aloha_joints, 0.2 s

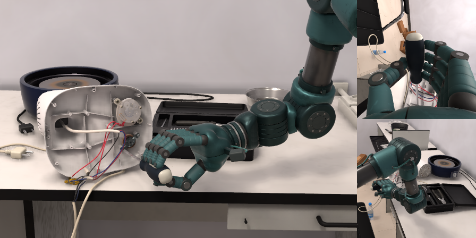R joints -15 64 108 -78 12 -75, 382 429 83, -42 88 -22, 5 27 96, 24, tips 0 -24 145, 35 19 146, 12 19 146, -12 18 146, -35 16 146. Camera -571 403 510, 94 -1 -33, 0 -100 2
[-0.266, 1.113, 1.892, -1.368, 0.207, -1.317, 0.19, 0.000, -0.024, 0.145, 0.035, 0.019, 0.146, 0.012, 0.019, 0.146, -0.012, 0.018, 0.146, -0.035, 0.016, 0.146]

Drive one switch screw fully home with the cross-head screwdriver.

[-0.294, 1.023, 1.907, -1.244, 0.239, -1.267, 0.07, 0.000, 0.004, 0.133, 0.035, 0.007, 0.142, 0.012, 0.005, 0.140, -0.012, 0.008, 0.142, -0.035, 0.007, 0.143]
